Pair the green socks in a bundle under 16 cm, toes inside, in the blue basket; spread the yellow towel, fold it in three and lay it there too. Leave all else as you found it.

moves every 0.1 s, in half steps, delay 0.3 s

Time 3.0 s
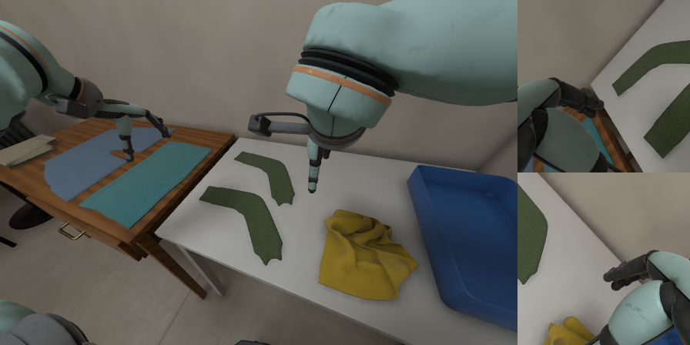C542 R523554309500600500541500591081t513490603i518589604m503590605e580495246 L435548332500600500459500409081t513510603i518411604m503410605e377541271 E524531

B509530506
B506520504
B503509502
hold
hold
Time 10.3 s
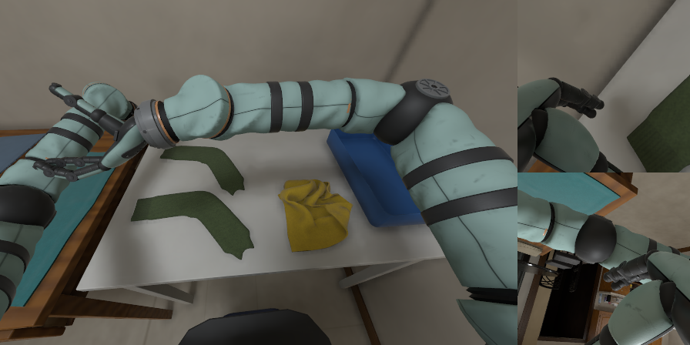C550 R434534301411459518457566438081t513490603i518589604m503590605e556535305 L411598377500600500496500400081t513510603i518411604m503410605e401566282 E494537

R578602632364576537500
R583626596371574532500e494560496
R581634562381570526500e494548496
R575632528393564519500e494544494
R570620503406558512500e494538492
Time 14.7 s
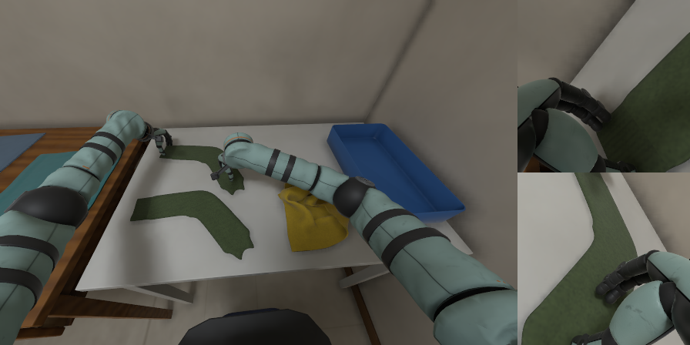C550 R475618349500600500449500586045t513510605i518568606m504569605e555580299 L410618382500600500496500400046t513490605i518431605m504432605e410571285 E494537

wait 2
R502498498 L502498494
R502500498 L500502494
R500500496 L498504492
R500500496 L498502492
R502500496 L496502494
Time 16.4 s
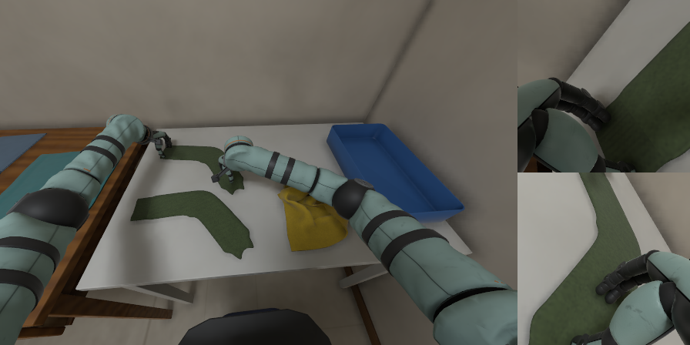C550 R475620349500600500449500586045t513510605i518568606m504569605e555581299 L408621382500600501496501400045t513489604i518431605m504431605e410572285 E494537

R498502502t500504500i500494500m500495500 Li500504500m500504500
R498502504t500504500i500494500m500495500 Lt500496500i500505500m500504500
R500504504t500505500i500494500m500495500 L502506496t500496500i500504500m500504501
R500504504t500505500i500494500m500495500 Lt500495500i500504500m500504501
R498504504t500505500i500494500m500495500 L502504496t500495500i500504500m500504500
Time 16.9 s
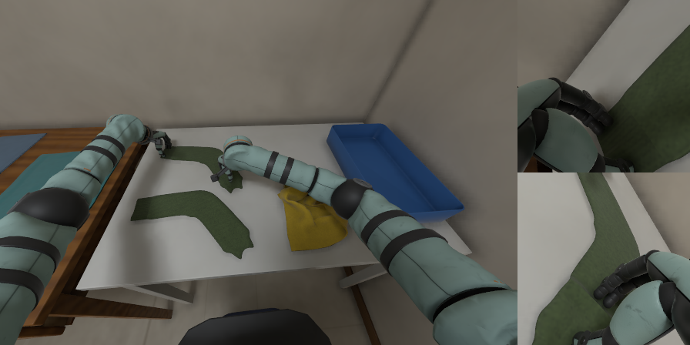C550 R474620350500600500449500586034t513515605i518561606m504561605e554581299 L408621382500600500496500400035t513486605i518438605m504438605e410572285 E494537

R498504504t500505500i500494500m500495500 Lt500495500i500504500m500505500
R498504504t500506500i500494500m500495500 Lt500495500i500504500m500505500
R498504504t500506500i500494500m500495500 Lt500494499i500504500
R500504504t500506499i500494499m500495500 Li500504500m500504500
R500502504t500506499i500493499m500495500 Lt500495500i500504500m500504500
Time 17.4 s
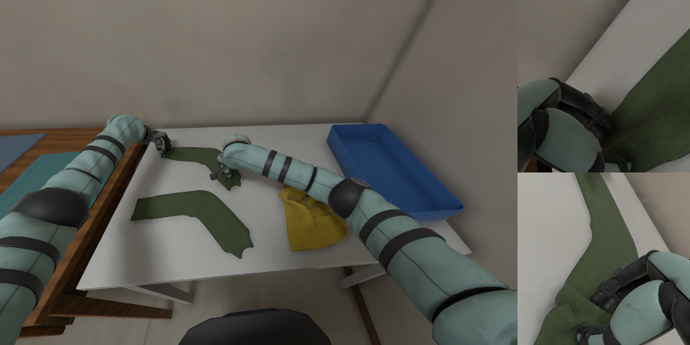C550 R473620351500600500449500586021t513520605i518553606m504554605e552580299 L408621382500600500496500400025t512482605i518444605m504444605e410572285 E494537

R498502504t500506500i500494500m500495500 Lt500496500i500504500m500504500
R498504504m500495500 Li500504500m500504500
R498504502t500504500i500495499m500495500 Lt500495500i500504500m500504500
R500504502t500506499i500495498m500495500 Li500504500m500504500
R500504504m500495500 Lt500495500i500505500m500504500
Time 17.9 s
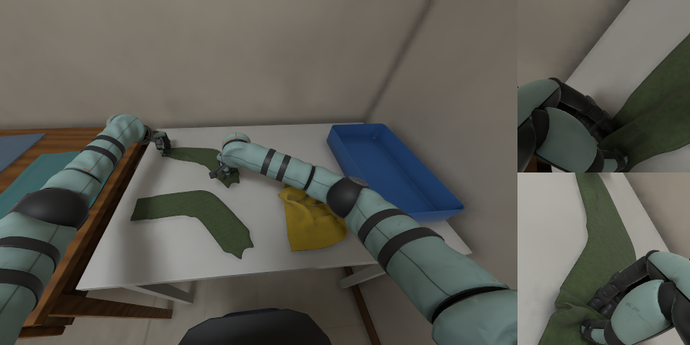C550 R473620352500600500449500586006t513527604i518545605m504547605e551580299 L408621382500600500496500400014t513476604i518449605m504450605e410572285 E494537

Rt500503499m500495500 Lt500495500i500505500m500504501
Rt501506499i500499500m500499499 Lt500495500i500505500m500504501
Rt501513496i499495498m500497498 Lt500494500i500505499m500504500
Rt502521493i499490496m500496497 Lt500493500i500506499m500505500
Rt502523491i498488494m501494496 Lt500494498i500503499m500502499
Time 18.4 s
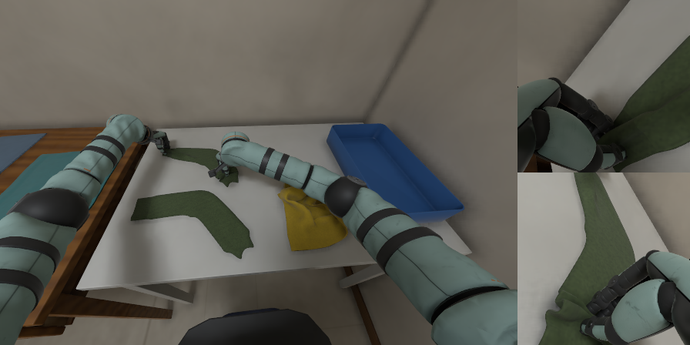C550 R472620353500600500449500586001t512527605i518541605m504541606e550580299 L408621382500600500496500400004t513472605i518455605m504455605e410572285 E494537

Ri498489495 Lt501486495i499508497m500505498
Rt502523492i496489495m501493497 Lt502478491i498514494m500508496
Lt502475490i498515493m501509496
hold
R502500498t502523491m499492496 L500502494m501508496
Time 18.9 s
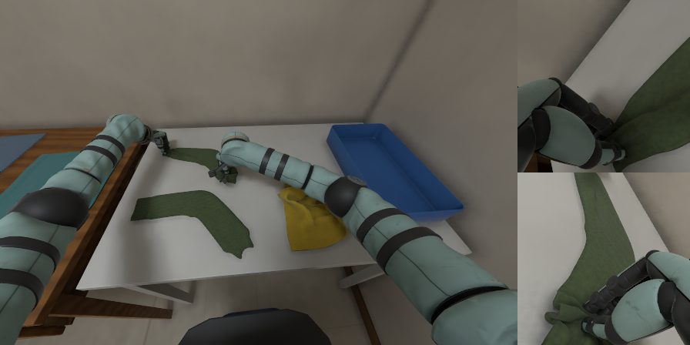C550 R472621353500600500449500586000t513529605i521539605m504542605e550580299 L408621382500600500496500400001t513471606i518457606m504458606e410572285 E494537

R502488492500498500500m499491496 L501492488500498500500
R501470486i496489495m500491496 L501474480500496500500
R503446476500496500500t502523491 L501446470500496500500
R504432466500494500500t502524491i496488494 L502428456500496500500
R510428461500492502500i499486494 L507426444500494500500
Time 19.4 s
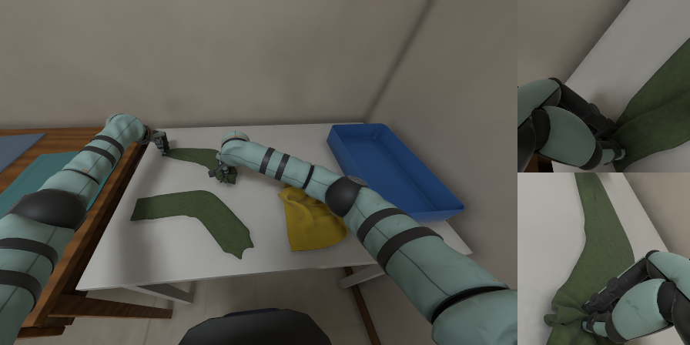C550 R472620352500600500448501586000t513530605i521539605m502540605e551579299 L408620380500600500497500400000t513471605i518458605m504458606e408573283 E494537

R516432457500492500500 L511432433498492498500
R526442453500492500500 L518442423498492498500
R532450448498492500500 L524450413498492500500
R537456444498490500500 L529456402498492500500
R535464444498490498500m502493496 L529464400498492498500
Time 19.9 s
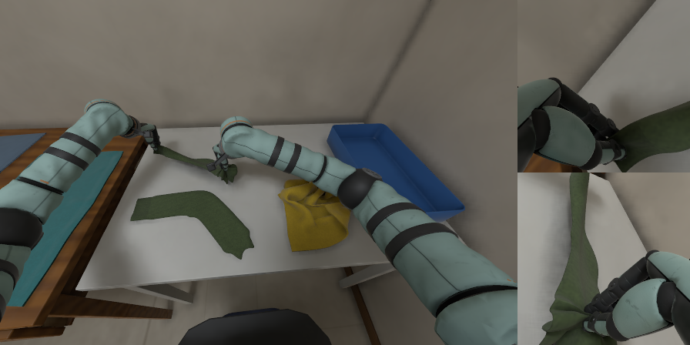C550 R475602343500600501443499582000t512531605i517541605m503540605e560574301 L410602366500600501504501400000t513470605i518458605m503459606e390572271 E494537

R527478445498492498500 L522476407496492498500
R515494447498492500500 L512494415496492498500
R502516450498490500500 L500518424496492500500
R490532452498492498500t502524490 L491536434498492500500
R484540455498494498500 L485546443498494498500
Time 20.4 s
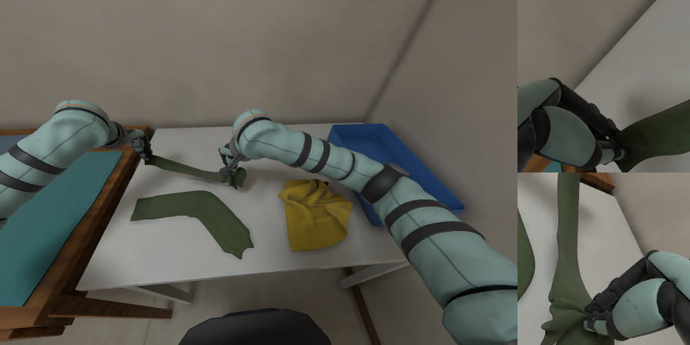C550 R483593328500600501436499577000t513530606i517541605m506540605e570572301 L418594342500600501511501401000t513470605i518458605m503459606e378568257 E494537

R484536457500496500500 L485552447498496498500
R486532457 L486554453498498500500
R486524459500496500500 L488552457
R484518465 L488550461
R479510475498492500500 L488542469
